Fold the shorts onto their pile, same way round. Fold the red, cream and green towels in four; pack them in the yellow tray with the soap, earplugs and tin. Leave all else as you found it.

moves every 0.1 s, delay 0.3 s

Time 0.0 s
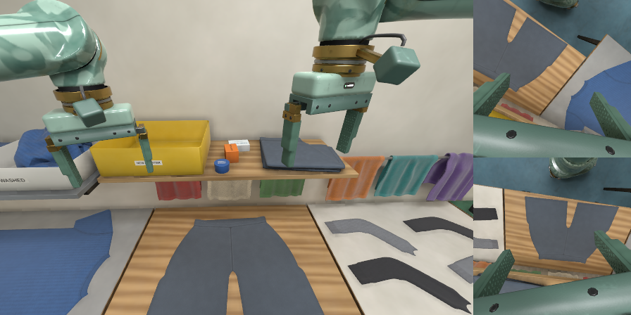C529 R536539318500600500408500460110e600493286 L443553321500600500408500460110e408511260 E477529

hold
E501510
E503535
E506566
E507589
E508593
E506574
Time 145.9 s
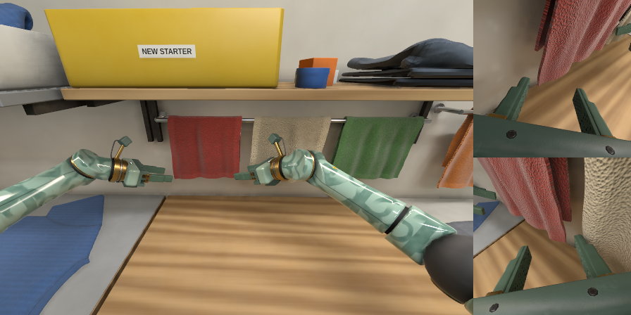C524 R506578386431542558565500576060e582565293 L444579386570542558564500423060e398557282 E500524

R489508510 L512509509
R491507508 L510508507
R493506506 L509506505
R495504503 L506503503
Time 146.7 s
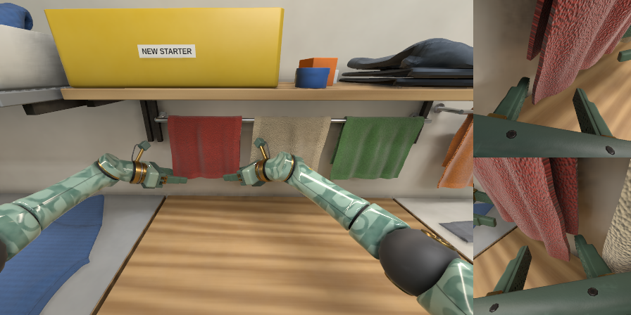C524 R498584392431542558565500576060e568565295 L452585392570542558564500423060e409560288 E500524

hold
R500499499500500500460 L500499499500500500460
R500499499500500500460 L500499499500500500460
R500499499500500500460 L500499499500500500460
R500499499500500500470
hold
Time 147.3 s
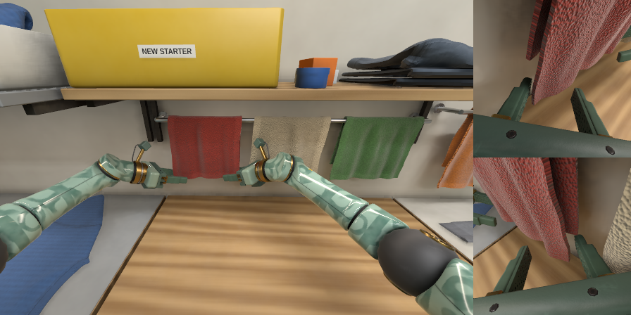C524 R498584392431542558565500576045e568565295 L452585392570542558564500423025e408560288 E500524

hold
hold
hold
hold
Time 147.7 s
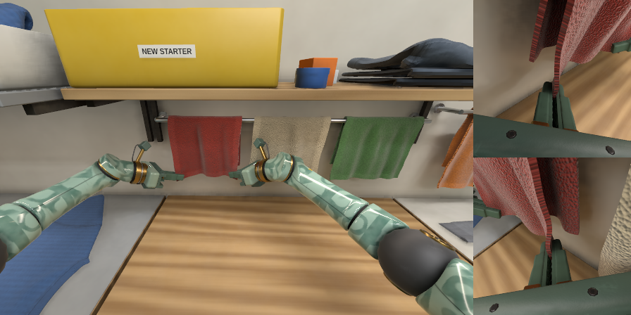C524 R498584392431543558565500576003e568565295 L452585392570542558564500423003e408560288 E500524

hold
hold
hold
hold
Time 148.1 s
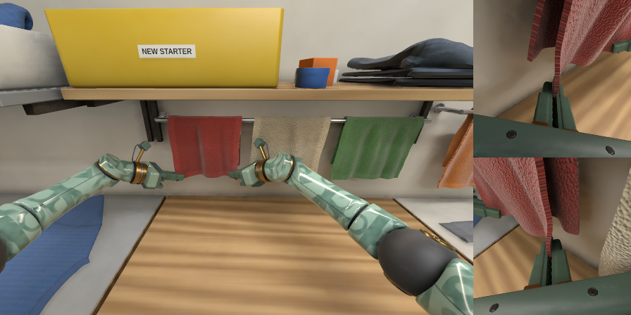C524 R498584392431543559565500576003e568565295 L452585392570542558564500423003e408560288 E500524

hold
hold
hold
R500498495 L500498495
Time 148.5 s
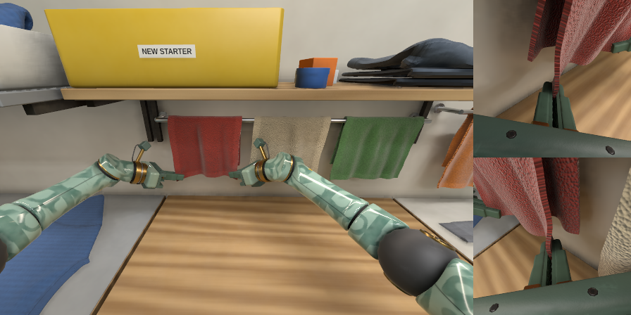C524 R498584392431543559565500576003e568565295 L452585392570542558564500423003e408560288 E500524

R500498489499499501500 L500497490499501500500
R501498482498499501500 L499496483498501500500
R501498476497499500500 L500496477497501500500
R501497470496498500500 L500495471496502500500
R501496466496498500500 L500494468496502500500
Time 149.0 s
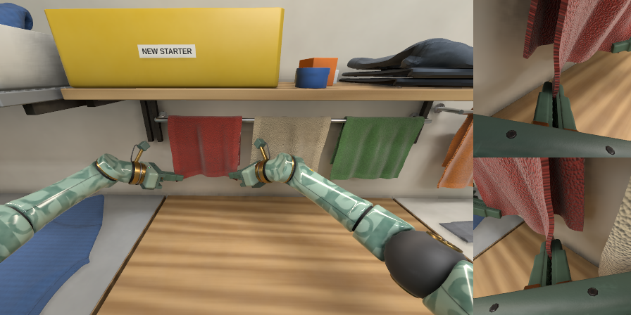C524 R498583388430543558564502576003e573566294 L452584388570543557563499423003e403559285 E500524

R501495466496498500500 L499493467496502500500
R501494466496498500500 L499492467495502500500
R502494466496498500500 L500492467496502500500
R502493467496498500500 L501492468496502500500
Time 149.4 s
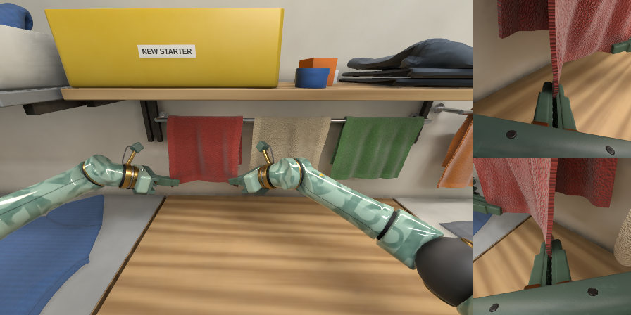C524 R499582376430546555563505577003e585567292 L452582376571546553562495422003e391557277 E500524

R503492467496498500500 L501491468497502500500
R503491468497498500500 L501491468497502500500e484490483
R503491468497498501500 L503490468497502499500e484490481
R504490468497498501500 L503489468497502499500
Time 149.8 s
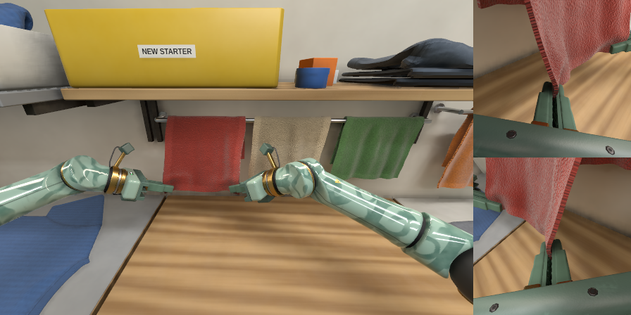C524 R500579362429548551562509578003e594566289 L452579362572549549560491421003e383554269 E500524

R504490468497498500500 L504489469497502500500
R504489468497498500500 L504489469497502500500
R505488468 L504488468497501500500
R505488469497499500500 L504489469497501500500
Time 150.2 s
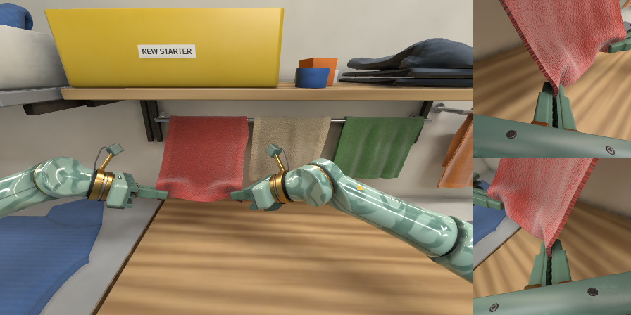C524 R501575349427550548560513579003e601564285 L453575349573550546559488420003e377550261 E500524

R505488469497498500500 L505488470497502499500
R505488470497498500500 L505488470
R506487470499498501500 L505487470499502499500
R506486471500497501500 L506486470500503499500
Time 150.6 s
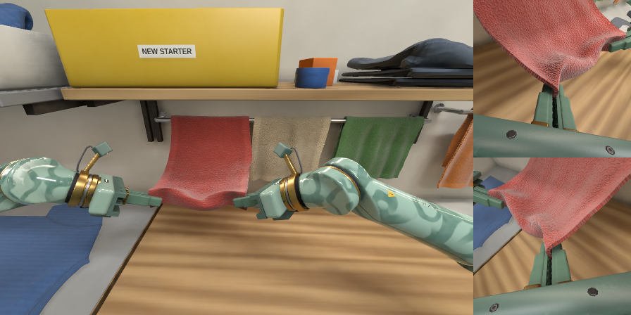C524 R503570336427551545559515579003e607562282 L455570336574552543558484420003e372548254 E500524

R506487471501497501500 L507486471500503499500
R507487472501497502500 L507485472501503498500
R508485471501497502500 L507484472501503498500
R508485471501497502500 L508484472501503498500
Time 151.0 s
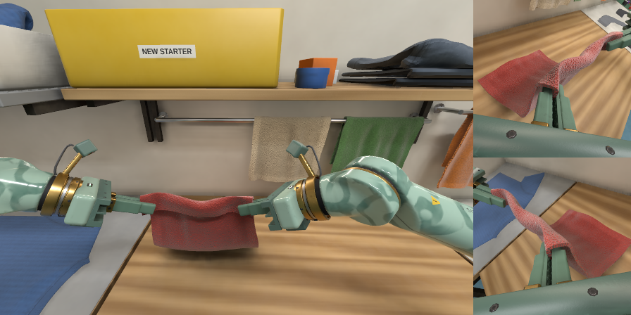C524 R506565323425550542556516581003e612560279 L458565324576551541555484418003e369547247 E500524

R508484472501497501500 L509484472501503498500
R508485473501497501500e513490488 L509484472501503498500
R509484473501497501500 L509483472501503499500
R509483473501497502500 L510483473501503499500
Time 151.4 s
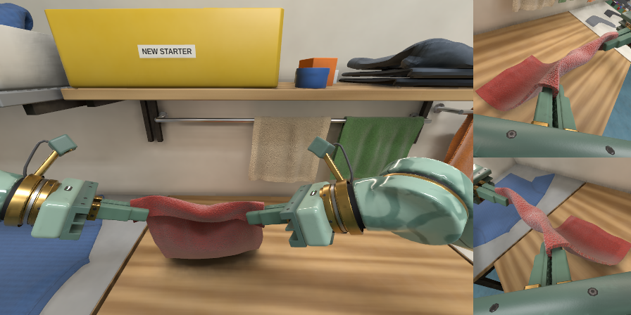C524 R509558311422547541553516583003e618558274 L461558312578548539552484416003e367546241 E500524

R509485476501497501500 L509484477501503498500
R508487479501497501500 L508486480501503498500
R506490484 L506490484
R504493489501498501500 L505493488501502499500
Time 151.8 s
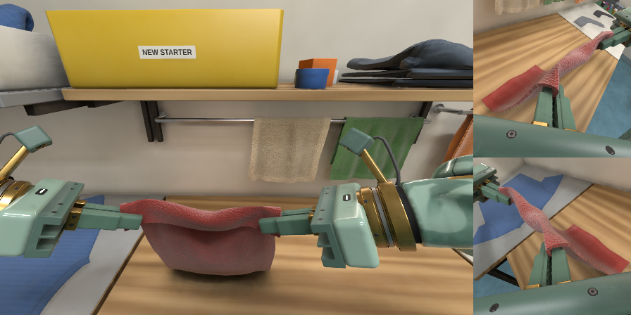C524 R513552301420545539550515585003e623554268 L465552301581546537549484414003e366545237 E500524

hold
R500499498 L501498498500501500500
hold
hold
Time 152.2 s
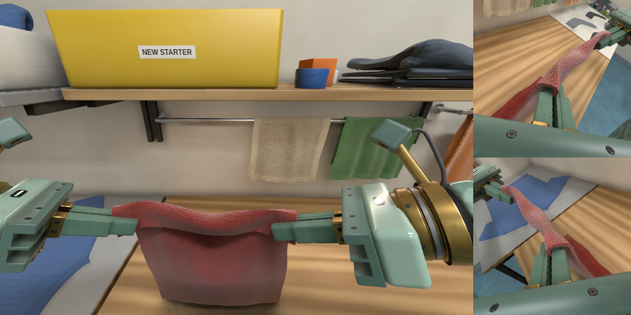C524 R515548296418544537548515587003e626553265 L467548296582544536546485413003e366544236 E500524

R500499499
hold
hold
hold
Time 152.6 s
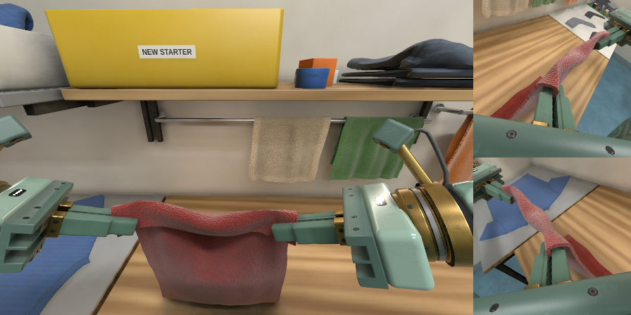C524 R515548296418544537548515587003e626553265 L467548296582545536546485413003e366544236 E500524

hold
hold
hold
hold
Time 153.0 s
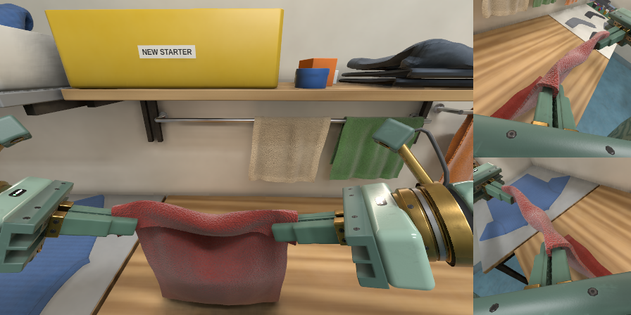C524 R515548296418544537548515587003e626553265 L467548296582545536546485413003e366544236 E500524

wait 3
R501494498500500501500 L501494498501501499500
R502488497501499502500 L502488496501501498500
R504481494501499503500 L503481494501501496500
R505476492502498504500 L505476493502501495500
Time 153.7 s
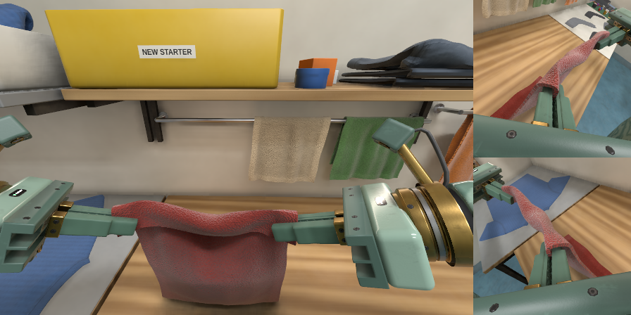C524 R515547296418543538548515587003e626553265 L467548296582544536546485412003e366544236 E500524

R506474492502498505500 L505473492503502494500
R506473492502498505500 L505472491503502494500
R506473491502498505500e501497497 L505473491502502495500e501493500
R505474491502499505500e504493494 L506473491502501495500
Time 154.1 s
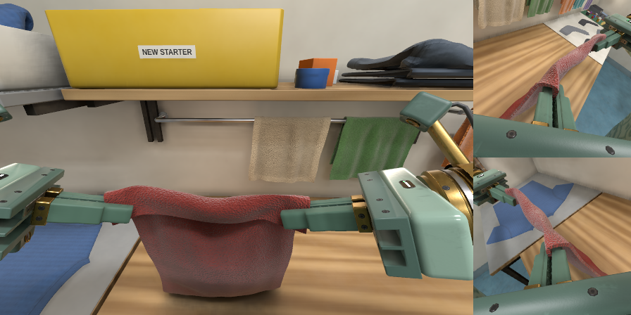C524 R517538293415538537545516588003e627551263 L469538294585538535544485411003e366543236 E500524

R506474490502499504500 L506473490502501495500
R506475490502499504500 L506475490501501496500
R505480492501499503500 L504480492501501497500
R504486495501499502500 L503486494501501498500
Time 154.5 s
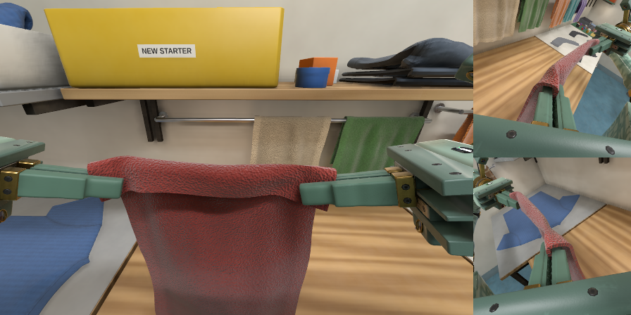C524 R520526289412531537543516589003e629547260 L471527290588531535541484410003e366540237 E500524

R502492497 L502492496
hold
hold
hold
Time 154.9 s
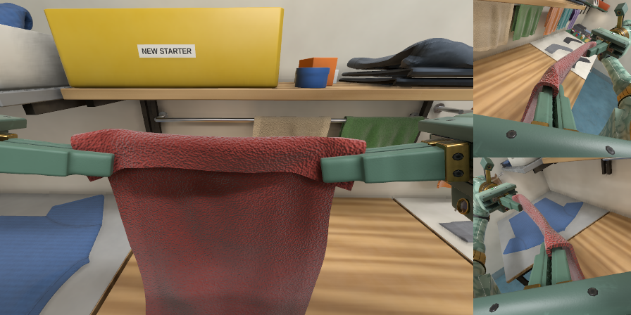C524 R522520287411528537542516589003e630546260 L473520287590528535540484410003e367538238 E500524

hold
hold
R500500499
hold
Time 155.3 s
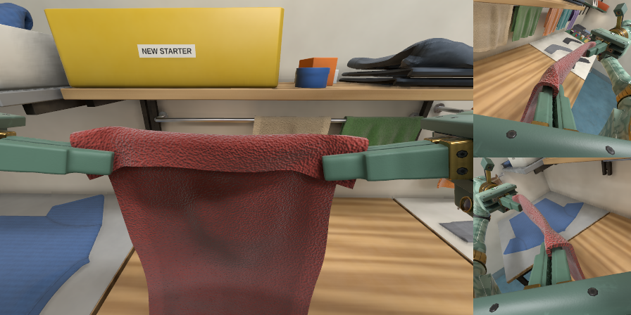C524 R522520287411528537542516590003e630546260 L473520287590528535540484410003e367538238 E500524

hold
hold
hold
hold
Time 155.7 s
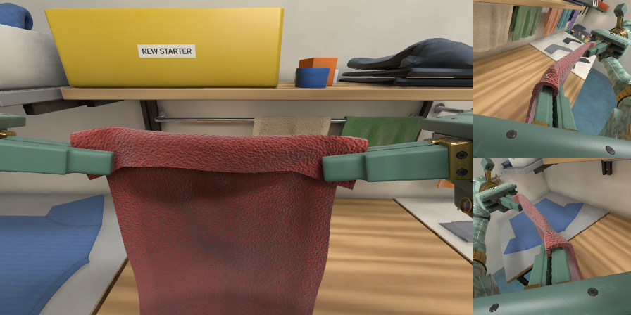C524 R522520287411528537542516590003e630546259 L473520287590528535540484410003e367538238 E500524

hold
hold
hold
hold
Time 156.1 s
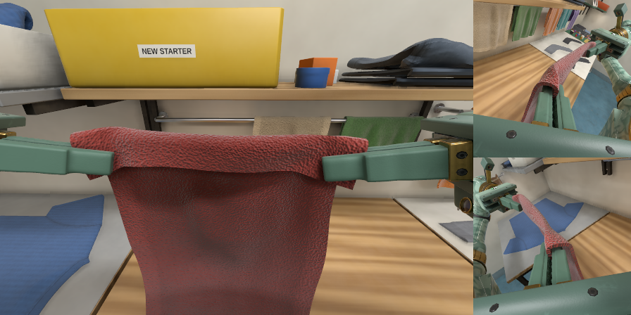C524 R522520287411528537542516590003e630546259 L473520287590528535540484410003e367538238 E500524

hold
hold
hold
hold
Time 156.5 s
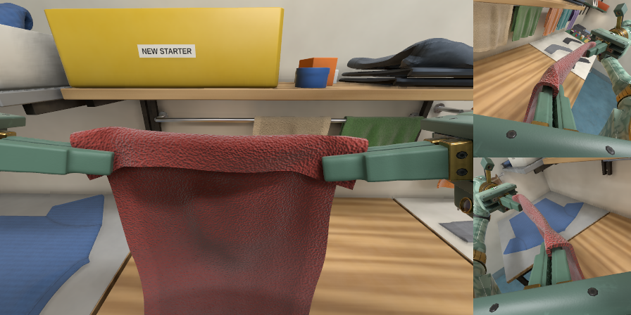C524 R522520287411528537542516590003e630546259 L473520287590528535540484410003e367538238 E500524

hold
hold
hold
hold
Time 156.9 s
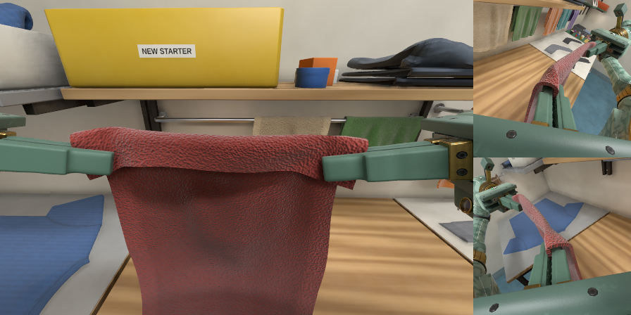C524 R522520287411528537542516590003e630546259 L473520287590528535540484410003e367538238 E500524

hold
hold
hold
hold
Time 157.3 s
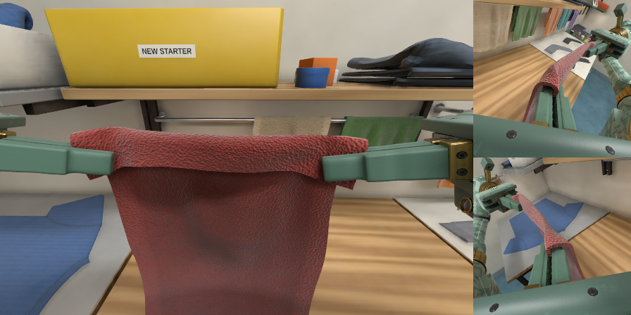C524 R522520287411528537542516590003e630546259 L473520287590528535540484410003e367538238 E500524

hold
hold
hold
hold
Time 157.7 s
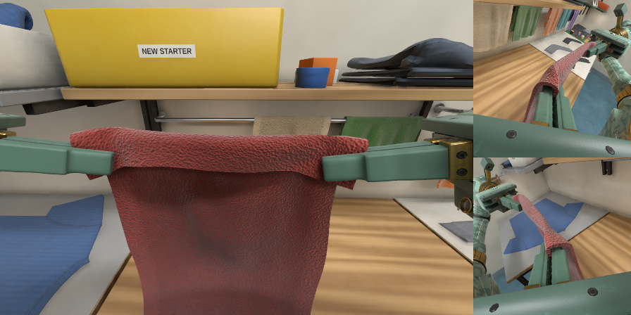C524 R522520287411528537542516590003e630546259 L473520287590528535540484410003e367538238 E500524

E500501
E500514
E500541
E500570
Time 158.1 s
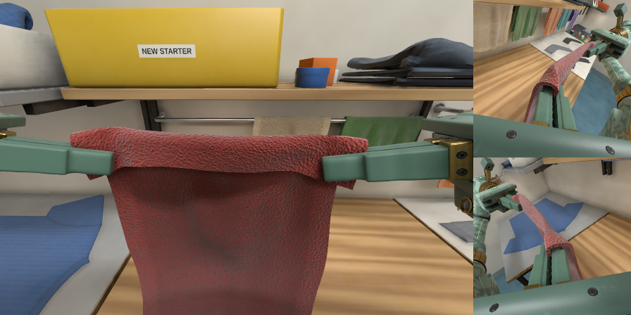C524 R522520287411528537542516590003e630546259 L473520287590528535540484410003e367538238 E500524

E500586
E500580
E500554
hold
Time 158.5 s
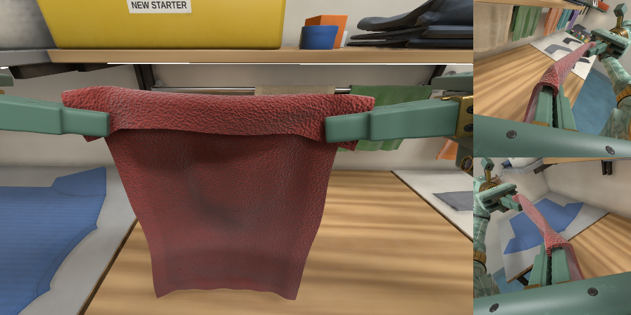C537 R522514288411528537542516589003e630540260 L473515288590528535540484410003e367532239 E500537

hold
hold
hold
hold
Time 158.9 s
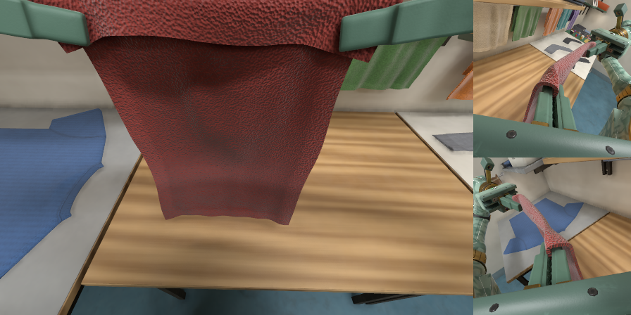C548 R522510290411528537542516589003e630536262 L473510290590528534540484410003e367528241 E500548

hold
hold
hold
hold
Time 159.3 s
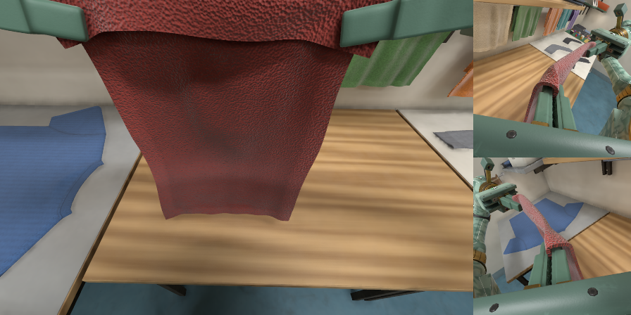C548 R522510290411528537542516589003e630536262 L473510290590528534540484410003e367528241 E500548

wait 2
R500503500 L500503501
R500507502 L500506503
R500511505 L500511504
R500514506500500501500 L500515506500499500500
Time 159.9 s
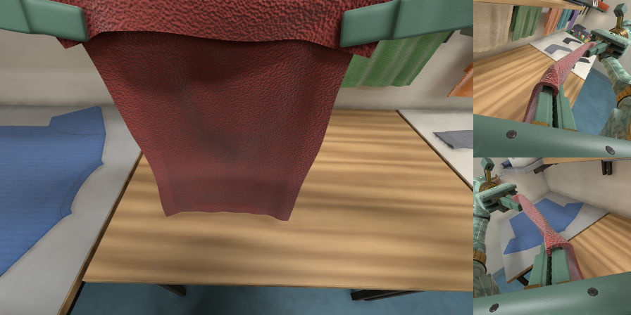C548 R522510290411528537542516589003e630536262 L473510290590528534540484410003e367528241 E500548

R500517508500501501500 L500518509
R500518510 L500518510500499500500
R500519512 L500519512500499500500
R500518513499501499500 L500518513500498500500
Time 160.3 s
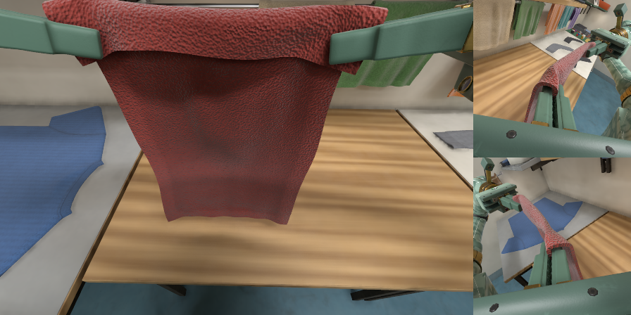C548 R522516292411527537542516589003e631540260 L473516293589528535540484410003e366530241 E500548

R500516515499502499500 L500517515
R500516516500502499500 L500517516500498501500
R500516517 L500516517
R501516517500501500500 L500516518500498501500
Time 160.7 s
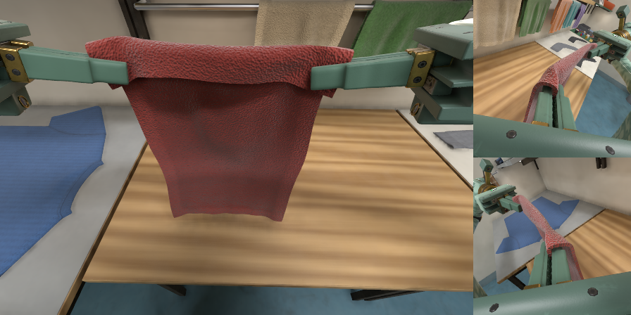C548 R522524298412528539544516588003e631543259 L473524298589528537542484411003e366532242 E500548

R501515518500502500500 L500516518
R500515518500502499500 L500516517499498501500
R500515517499502498500 L499516517499498501500
R500517516498502498500 L500517517499498502500
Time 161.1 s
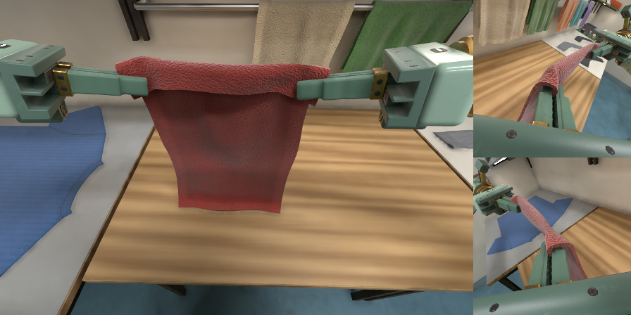C548 R522532306413529541546516587003e630547260 L473531306587529539544485412003e367534246 E500548

R501517517498502498500 L500517517498499502500e504499510
R501516517498501498500 L500516516498499502500
R501516517498501498500 L500517516498498503500
R500516516498502498500 L500518516498498503500
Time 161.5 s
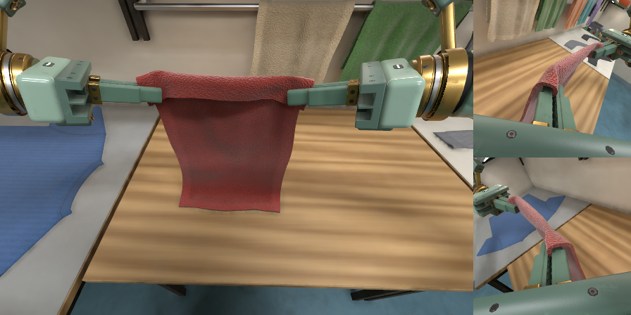C548 R522539313415532542549516586003e629550262 L473539314586531540547484413003e369535250 E500548

R500516516498502498500 L500517517498498502500
R500517517498502498500 L500516517498498502500
R501516517498502498500e496502506 L499516517498498503500
R501516517497502497500 L499517517498498503500
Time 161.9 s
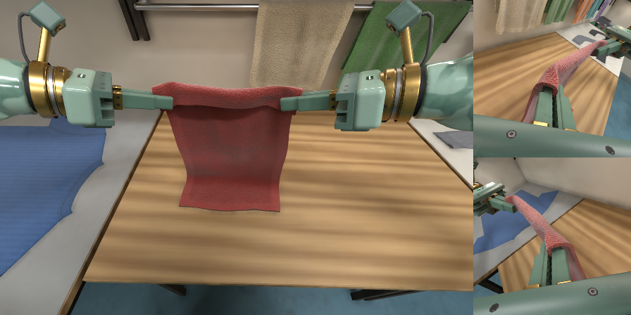C548 R522546321417536543551517584003e626553264 L473547321584536541549483414003e371536255 E500548

R500516517497501497500 L500517517497499503500
R500516517497501497500 L500516516496499503500
R501516517496501497500 L500516517496499503500
R501515517495501497500 L500516517496499503500
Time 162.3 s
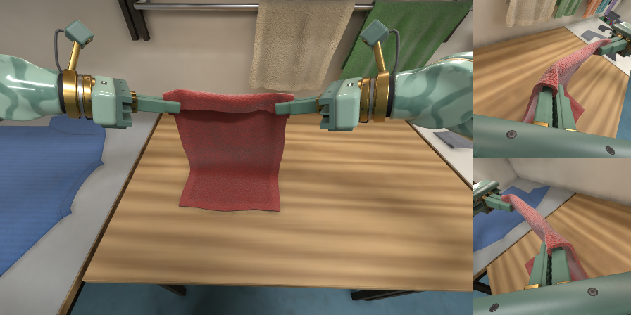C548 R522554328419541543553518583003e624554268 L473554329582540542551483416003e374537260 E500548

R500516517495501497500 L500516517495499503500
R500516517495501497500 L500516517495499503500
R501516517495501497500 L500516517496499503500
R501516517495501497500 L500516517496498503500
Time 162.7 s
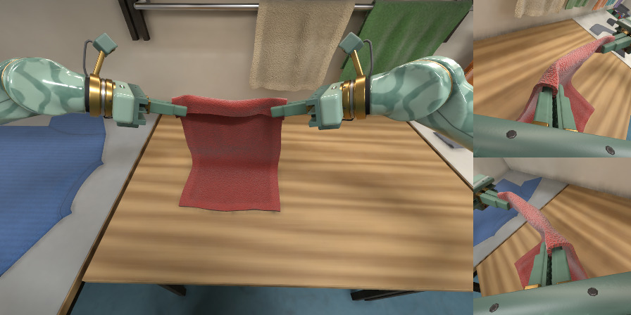C548 R523561336422547541555521581003e620555272 L473561336579547539553479418003e377539266 E500548

R500514516496501498500 L500515515496498503500
R500511513497501498500 L499512513496499503500
R500509510497501498500 L500509510497500502500e507497508
R501506507 L500505506498499501500e505497505
